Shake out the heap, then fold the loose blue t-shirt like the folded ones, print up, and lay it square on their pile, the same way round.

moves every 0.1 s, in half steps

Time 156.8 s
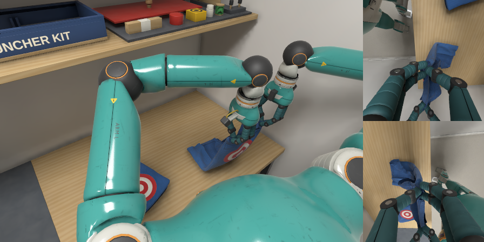C540 R574613391489599499562506422000t500488644i512500646m488499645e649561365 L546613369503599510443494582000t500512643i512500645m488500645e470558353

R494506509496502497500 L494506509498500498500
R489526518493504495500 L489526517495500493500
R483546528489504492500 L481546529491498491500
R477558533489504490500 L474558534489500490500
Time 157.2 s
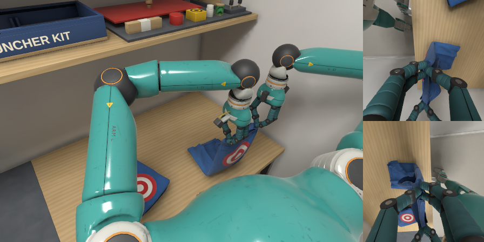C540 R571619395494600493560499420000t500488644i512500646m488499645e645559369 L544620373508600505442500581000t500512643i512500645m488500645e466563354

R475556532489504490500 L474556534490500488500
R477550531489502490500 L477548533490500488500
R479546531490500488500e444496544 L477546533490500488500
R477544533490502488500 L475546532490500488500e467540501
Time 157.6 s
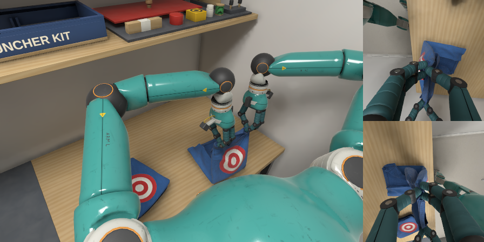C540 R566630402502599485558487420000t500488644i512500646m488499645e633559380 L539630381517598497443512581000t500512643i512500645m488500645e459574356

R474542534489502490500 L472544534490498488500
R475542532489500490500 L474540534490498488500
R480536525491500491500 L479534527491500491500
R485524520495502493500 L485524520495500493500
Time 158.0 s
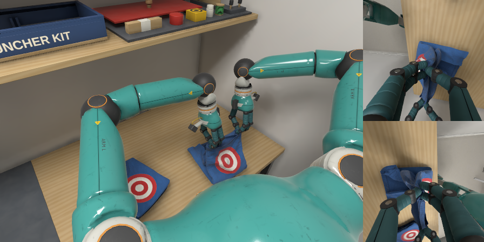C540 R561638408509597477556476421000t500488644i512500646m488499645e621561388 L534638387525596491444522580000t500512643i512500645m488500645e453582356

L493512509499500496500
R500502502500500500500 L498504502
hold
hold
hold
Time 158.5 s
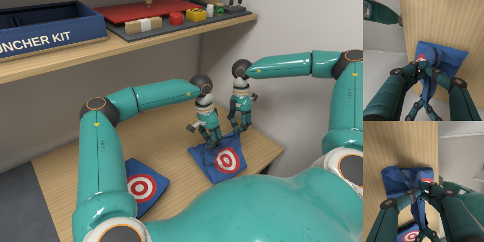C540 R561639409509597477556476421000t500488644i512500646m488499645e619562389 L533639388526596490444523579000t500512643i512500645m488500645e452584356

hold
R500500500
hold
R497504504498500498500 L497502506498500500500
R492508511496500497500 L492508513496500497500
R487516520495502495500 L486516522495502493500
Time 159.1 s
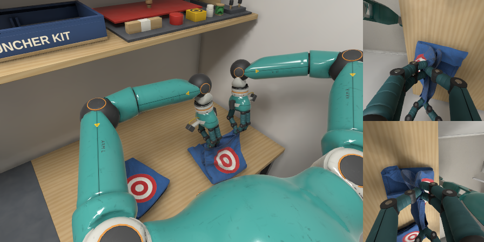C540 R560640410510597476555474421000t500488644i512500646m488499645e617562390 L532640389527596489444525579000t500512643i512500645m488500645e452585356

R481520527493502493500 L481520529496502489500
R479524529493502491500 L479524533494502489500
R479526529493504491500 L477526533494502489500
R481528527493504491500 L479528531494502489500
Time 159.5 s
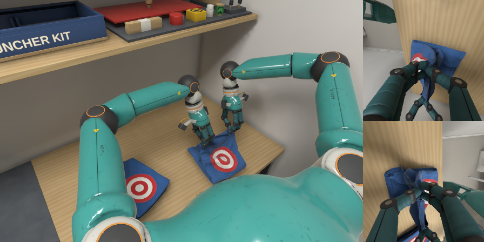C540 R556645416516594471552467421000t500488644i512500646m488499645e606567395 L528645395534593484448533579000t500512643i512500645m488500645e451591356

R482530525493502491500 L481528529494502489500
R482530525493502491500 L483530530493502491500
R484532526493502493500 L481532529493502491500
R484534526493502493500 L481532527495502491500
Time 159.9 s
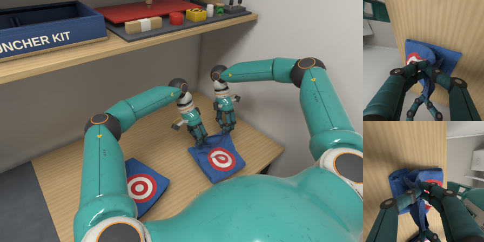C540 R552651421521591465548459422000t500488644i512500646m488499645e595573399 L524651402541589479452541578000t500512643i512500645m488500645e452598356

R484534524493504493500 L484534526495500491500
R484536524493504493500 L484534526495500491500
R486538522493502493500 L486538526493502491500
R487538520495502493500 L486538524493500491500
